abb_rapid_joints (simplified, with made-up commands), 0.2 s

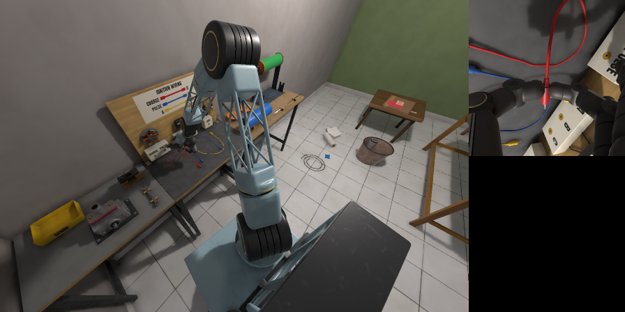R joints 24 35 21 115 -2 10 -42, 754 -34 96, 40 14 -91, 73 54 41, 4, tips 0 -15 158, 30 98 176, 0 12 159, -30 95 177. Torso joints 531. Base. Camera 1 154 830, 52 -41 -75, -62 -78 0
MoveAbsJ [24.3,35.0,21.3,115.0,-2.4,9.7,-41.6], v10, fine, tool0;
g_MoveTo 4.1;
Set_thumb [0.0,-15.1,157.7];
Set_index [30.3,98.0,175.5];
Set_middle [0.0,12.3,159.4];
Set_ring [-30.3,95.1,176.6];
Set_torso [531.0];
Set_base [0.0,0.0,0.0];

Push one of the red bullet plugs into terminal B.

MoveAbsJ [33.2,38.3,29.3,113.0,1.0,11.8,-55.4], v200, fine, tool0;
g_MoveTo 0.0;
Set_thumb [0.0,1.0,147.7];
Set_index [30.3,97.9,175.6];
Set_middle [0.0,-17.6,133.4];
Set_ring [-30.3,95.0,176.7];
Set_base [-0.3,0.0,0.0];
